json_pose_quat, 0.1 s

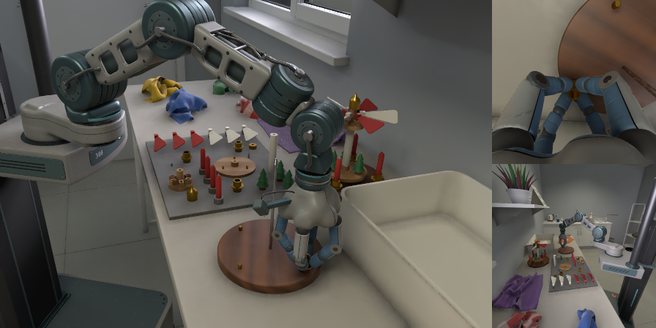R 683 -213 53, 1 1 -100, 17 99 1, 15, tips 0 -16 156, 16 0 157, 0 17 157, -17 0 157. Base. Camera 683 -854 563, -16 88 -45, 98 19 3
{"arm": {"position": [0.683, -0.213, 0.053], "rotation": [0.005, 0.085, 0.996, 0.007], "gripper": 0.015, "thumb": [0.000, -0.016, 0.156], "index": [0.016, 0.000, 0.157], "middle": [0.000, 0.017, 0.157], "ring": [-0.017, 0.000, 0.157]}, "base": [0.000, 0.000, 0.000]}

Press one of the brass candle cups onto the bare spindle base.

{"arm": {"position": [0.683, -0.213, 0.043], "rotation": [0.001, 0.085, 0.996, 0.008], "gripper": 0.000, "thumb": [0.000, -0.007, 0.152], "index": [0.001, 0.000, 0.149], "middle": [0.000, 0.002, 0.149], "ring": [-0.002, 0.000, 0.149]}}
